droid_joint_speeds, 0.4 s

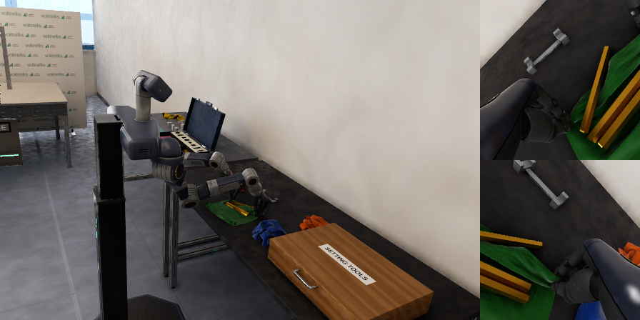R joints -43 46 54 78 -23 -79 -26, 580 -93 877, -12 -2 -99, 96 25 -12, 0, tips 14 41 125, 20 51 126, 4 50 125, -13 47 122, -27 48 109. L joints 35 51 -79 93 26 -78 49, 534 106 875, -7 -1 -100, -100 2 7, 0, tips 15 -39 126, 22 -51 126, 5 -50 125, -13 -47 122, -27 -49 109. Torso joints 597. Base. Camera -312 -1577 1799, 43 83 -35, 90 -43 8

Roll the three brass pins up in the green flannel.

[0.04, 0.03, -0.01, -0.07, -0.02, -0.01, 0.00, 1.00, 0.000, 0.000, 0.000, 0.000, 0.000, 0.000, 0.000, 0.000, 0.000, 0.000, 0.000, 0.000, 0.000, 0.000, 0.000, -0.02, 0.01, 0.01, -0.03, 0.03, 0.00, -0.01, 1.00, 0.000, 0.000, 0.000, 0.000, 0.000, 0.000, 0.000, 0.000, 0.000, 0.000, 0.000, 0.000, 0.000, 0.000, 0.000, 0.000, 0.000, 0.000, 0.000]
